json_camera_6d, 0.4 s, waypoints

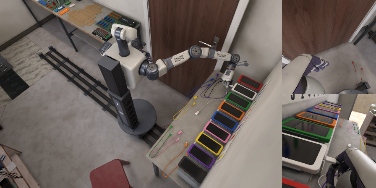R 702 -54 1410, 32 79 52, -72 56 -41, 0, tips 16 43 106, 19 51 108, 7 45 62, -10 43 55, -22 42 51. L 58 -325 1780, 13 96 26, -72 27 -64, 96, tips 15 12 123, 21 -106 124, 4 -106 125, -13 -107 122, -28 -104 102. Base. Camera 2104, -10 -54 -84
{"right": {"position": [0.702, -0.054, 1.410], "rotation": [0.613, 0.243, -0.752, -0.722, 0.560, -0.408], "gripper": 0.000, "thumb": [0.016, 0.043, 0.106], "index": [0.019, 0.051, 0.108], "middle": [0.007, 0.045, 0.062], "ring": [-0.010, 0.043, 0.055], "little": [-0.022, 0.042, 0.051]}, "left": {"position": [0.058, -0.325, 1.780], "rotation": [0.679, 0.099, -0.727, -0.722, 0.271, -0.637], "gripper": 0.096, "thumb": [0.015, 0.012, 0.123], "index": [0.021, -0.106, 0.124], "middle": [0.004, -0.106, 0.125], "ring": [-0.013, -0.107, 0.122], "little": [-0.028, -0.104, 0.102]}, "base": [0.000, 0.000, 0.000]}

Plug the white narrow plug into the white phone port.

{"right": {"position": [0.704, -0.056, 1.410], "rotation": [0.612, 0.250, -0.750, -0.721, 0.566, -0.400], "gripper": 0.000, "thumb": [0.023, 0.069, 0.082], "index": [0.026, 0.023, 0.080], "middle": [0.007, 0.045, 0.062], "ring": [-0.010, 0.044, 0.055], "little": [-0.021, 0.042, 0.051]}, "left": {"position": [0.058, -0.325, 1.780], "rotation": [0.679, 0.099, -0.727, -0.722, 0.271, -0.637], "gripper": 0.096, "thumb": [0.015, 0.012, 0.123], "index": [0.021, -0.106, 0.124], "middle": [0.004, -0.106, 0.125], "ring": [-0.013, -0.107, 0.122], "little": [-0.028, -0.104, 0.102]}, "base": [0.000, 0.000, 0.000]}
